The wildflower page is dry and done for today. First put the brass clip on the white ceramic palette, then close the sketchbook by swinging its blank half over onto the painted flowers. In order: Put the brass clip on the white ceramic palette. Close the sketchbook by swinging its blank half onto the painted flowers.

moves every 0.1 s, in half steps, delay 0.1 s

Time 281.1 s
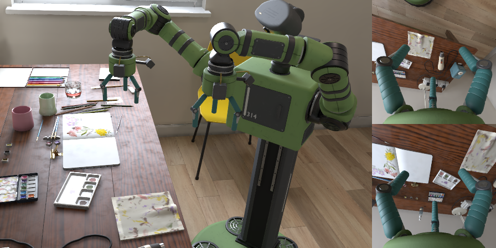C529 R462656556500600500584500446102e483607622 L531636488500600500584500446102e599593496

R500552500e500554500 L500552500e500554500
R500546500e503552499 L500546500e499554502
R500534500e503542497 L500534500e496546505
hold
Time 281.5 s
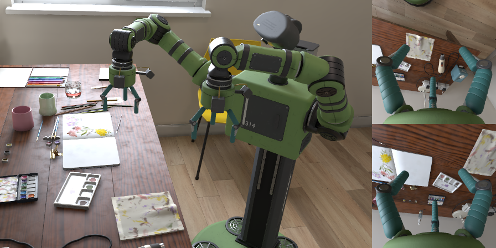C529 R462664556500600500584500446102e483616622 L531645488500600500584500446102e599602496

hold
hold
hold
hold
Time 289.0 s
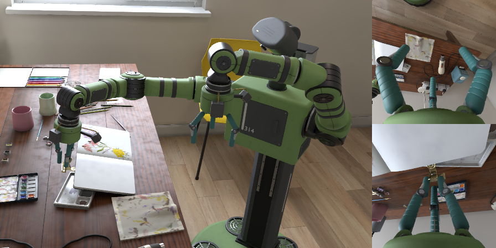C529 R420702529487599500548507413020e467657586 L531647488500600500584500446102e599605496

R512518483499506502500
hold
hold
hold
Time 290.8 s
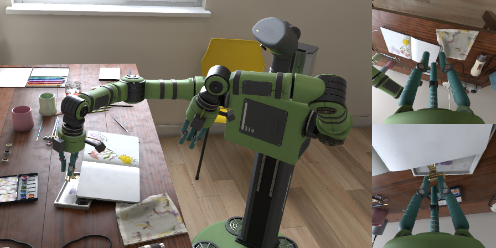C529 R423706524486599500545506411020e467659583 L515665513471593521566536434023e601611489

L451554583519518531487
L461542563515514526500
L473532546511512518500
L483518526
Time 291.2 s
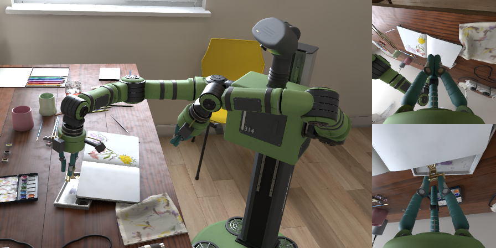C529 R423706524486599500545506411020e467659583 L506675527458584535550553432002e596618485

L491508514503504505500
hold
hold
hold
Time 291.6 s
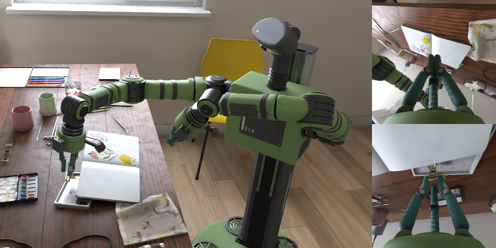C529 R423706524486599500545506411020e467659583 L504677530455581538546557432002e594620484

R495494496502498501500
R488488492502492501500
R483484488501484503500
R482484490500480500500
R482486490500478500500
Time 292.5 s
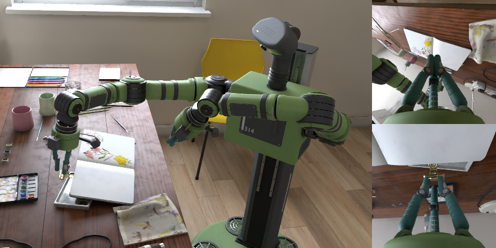C529 R419703522486599498559507419019e468657578 L504677530455581538546557432002e594620484

R487496494500476500500
hold
R495498496499490502500
R498498499
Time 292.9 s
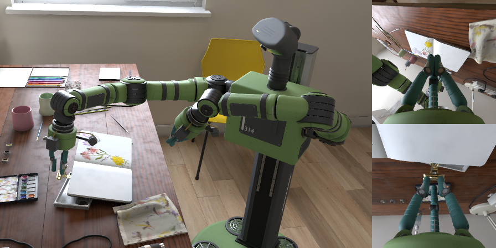C529 R417703521487599496569506427019e469657576 L504677530455581538546557432002e594620484

hold
hold
hold
R501498504502492501500
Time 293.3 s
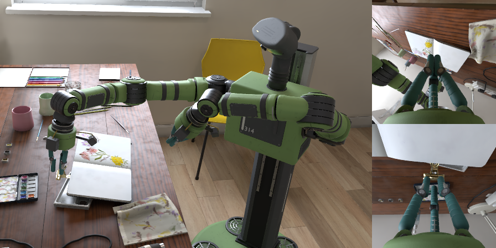C529 R416702520486599496570507429019e469657576 L504677530455581538546557432002e594620484

R499498508502484501500 L502500501
R498498512501478498500
R498498514501476498500
R497498516500476500500
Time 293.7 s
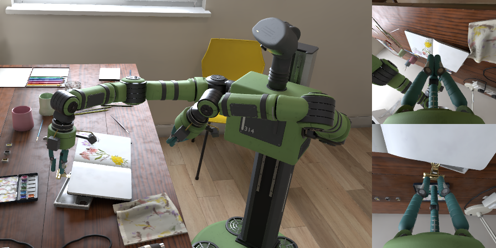C529 R416702522487599495575507434019e468657577 L504677530455581538546557432002e595620484

R496498518500476500500e495494522
R495498522500476500500
R497496522500478500500
R498498518502484501500
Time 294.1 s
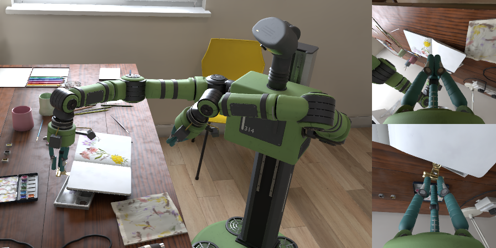C529 R415702524488599493583506445016e467657580 L504677530455581538546557432002e595620484

R499498508
R499502502500498500500
hold
hold
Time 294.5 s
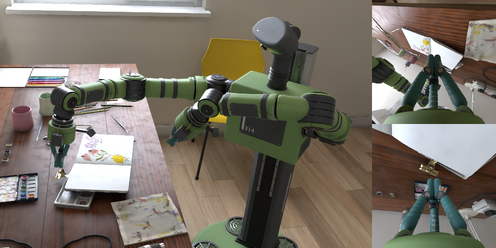C529 R415702526488599493586507450002e467656583 L504677530455581538546557432002e594620484

hold
R498496508492508493510 L492510491509494499510
R496494518481518486520 L485520481518486495508
R492494525473526479500 L476532469529478495500
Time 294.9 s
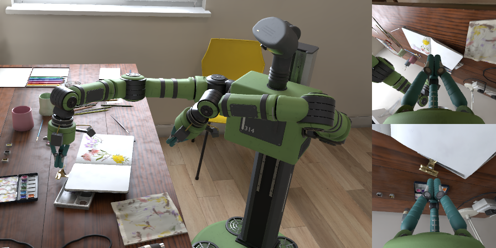C529 R415702527489599491585504448006e467657583 L504678530455580539547559434007e594621484

R492494527472528476518 L471538466534474492503
R492492527470530476500 L470542463538472493500
R493490527470530476511 L468542461538472493509
R493490527471530478500 L469542459540472494500
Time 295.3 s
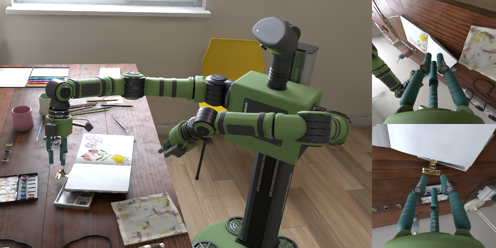C529 R414701531500597475575484435035e466658589 L499684524452574548558567454017e593630479

R492490525473526479500 L468540461538472491505
R495494517481518486500 L468540461538472491500
R497496510 L468540461538472491504
L468542461540470494500
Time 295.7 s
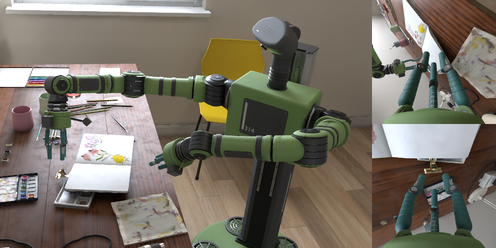C529 R413700535506592462563467429042e466659595 L494691517447565555567572480026e592642475

L467542458540470494505
L467542458538470493500
L467540458538472491505
L468542461538472491500
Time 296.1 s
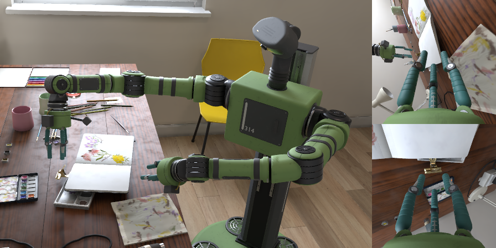C529 R413699535506592461562466429042e466659596 L488697510440554559571570508036e592654473

L466542462538472491504
L463550465538472493500e487562515
L460556473533474494500
L465554485525480495500
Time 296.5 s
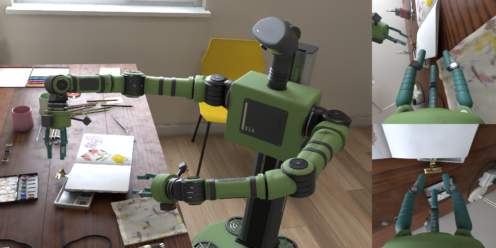C529 R413699535506592461562466429042e466659596 L483705504433544560571562534042e590665475

L471544499516488497500
L482526503
hold
hold
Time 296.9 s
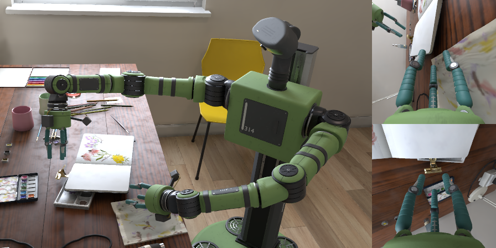C529 R413699535506592461562466429042e466659596 L478712504430539559569557544042e586673478

hold
L491502510
L482504517
L471506526
L468506528
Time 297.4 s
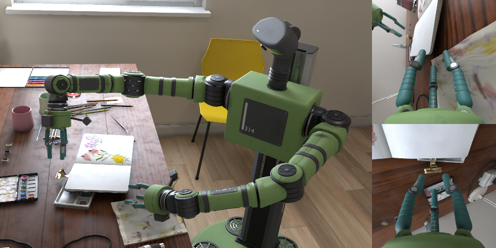C529 R413699535506592461562466429042e466659596 L477712505430539559569557544042e585673480

L465506531
L465506531501500503500
L468506530
L471504524501500503460
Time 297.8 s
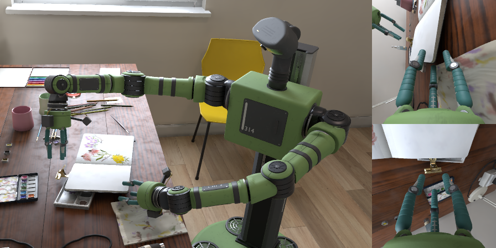C529 R413699535506592461562466429042e466659596 L471713510430539559569557544042e579675485

L480494517501500504460
L490486512499502508464
L497480510498504512500
L497478510498504514500
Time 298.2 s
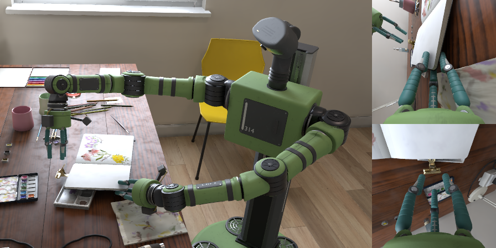C529 R413699535506592461562466429042e466659596 L468712513429536560568559544024e576676489

L499474510498504514500
L499474510498504514500
L499474510496504513500
L498478508496504511500
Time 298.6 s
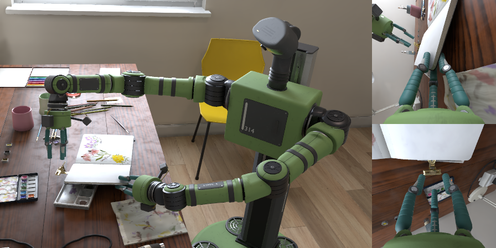C529 R413699535506592461562466429042e466659596 L467708514427530562563565543019e577677488

L499484504
hold
hold
hold
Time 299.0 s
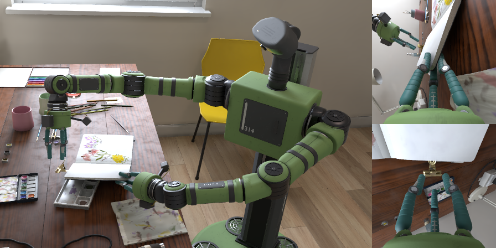C529 R413700535506592461562466429042e466659596 L467706515427527562560569540017e577678488

hold
hold
R501510498501506503500
R501520496505512506500
R502530494505514506500
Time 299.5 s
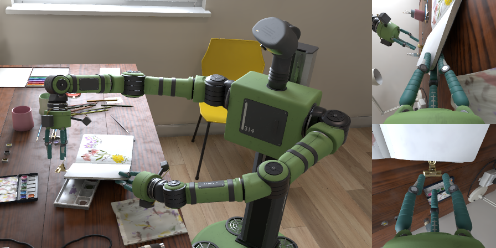C529 R413700535505592461562466429042e466660596 L467705515427528562560569540017e577677488

R502532492503510505500
R504532489501506503500
R502530488
R501528490
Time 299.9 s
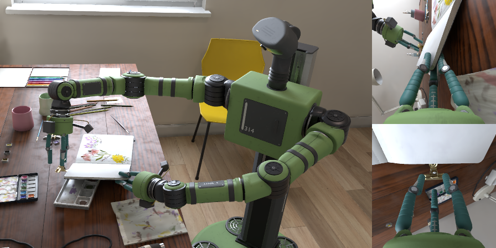C529 R413705534500593463558470424042e466662599 L467705515427528562560569540017e577677488

R501524490
R500516494
hold
hold
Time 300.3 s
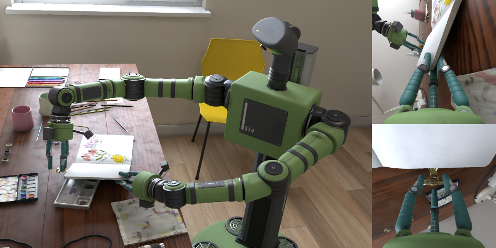C529 R413709532500593463557470424042e466663598 L467705515427528562560569540016e577677488

R500500500500500500460
R500498500500500500460
R500498500500500500462
R500498500
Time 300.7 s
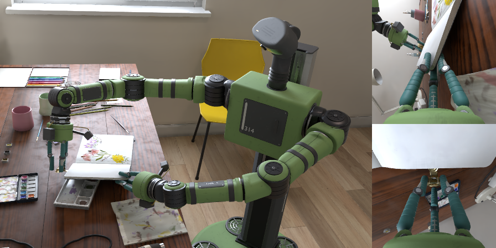C529 R413709532500593463557470424020e466663598 L467705515427528562560569540016e577677488

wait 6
R500496500
hold
hold
R500496494500496500500 L504500501502496501500
R500498487500492500500 L506500502500492500500
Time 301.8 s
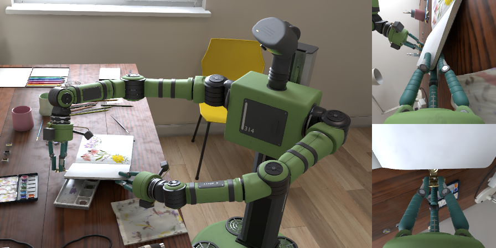C529 R413709532500593463557470424019e466663598 L467705515427527562560569540016e577677488

R500498479500486500500 L509500505500486500500
R502498475500482500500 L512498508500484500500
R501498477500482500500 L510498514500482500500
R499498483499482502500 L509498519502484501500
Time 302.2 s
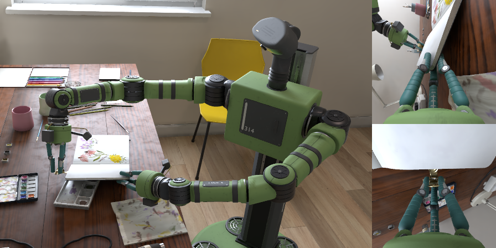C529 R413709528503593463563469429019e466663593 L468705516422527556556569545016e581677484

R497498497499486502500 L503498524502488501500
R493498510 L499500531503492499500
R492498527500494500500 L494500540
R491498541 L494500551501498498500
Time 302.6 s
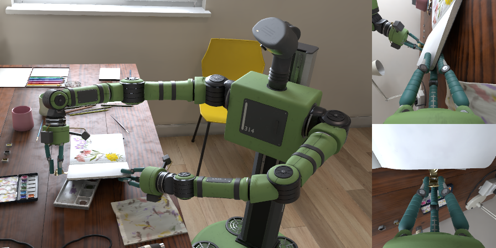C529 R412709528506593463569470434019e466663589 L468705520417527550552569550016e583676481

R492498552500498500500 L496500560
R493496561500498500500 L497498568500500500500
R496496566 L498500573500500500500
R495498570500498500500e500492554 L499500575
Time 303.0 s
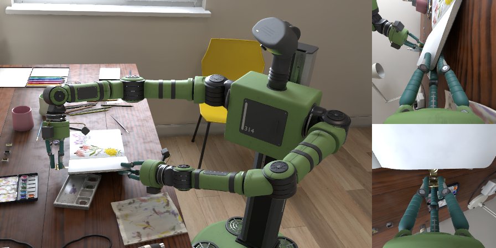C529 R411709536507593463570469435019e466663594 L467705530416527548551569551016e581674483

R497498568 L500500573501500498500
R496498566500498500500 L499500571501500498500
R497498562 L499500569
R496498560502498501500 L500500565501500498500
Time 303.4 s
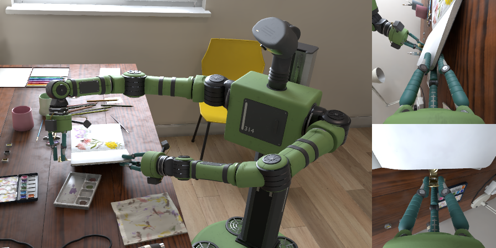C529 R410709548507593463571470436019e467662603 L467705542416527547551569551016e577671487

R498498558500498500500 L500500565
R498498558500498500500 L502498566501500498500
R498498558500498500500 L502500566501500498500
R498496554500496500500 L501498563500498500500e475492532
